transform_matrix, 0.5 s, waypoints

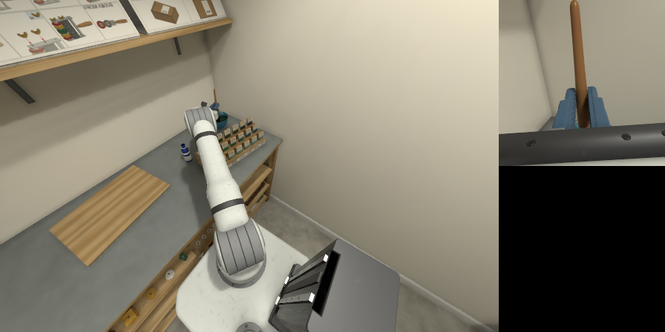R 700 -595 1019, 31 -95 1, -95 -31 -1, 14. Base. Camera -32 87 1574, 37 -53 -76, -82 -57 0
matrix: -0.010 -0.952 0.306 0.700 0.009 -0.306 -0.952 -0.595 1.000 -0.007 0.012 1.019; gripper: 0.014
base: 0.000 0.000 0.000

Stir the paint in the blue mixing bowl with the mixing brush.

matrix: -0.009 -0.952 0.307 0.700 0.007 -0.307 -0.952 -0.596 1.000 -0.006 0.010 1.016; gripper: 0.000
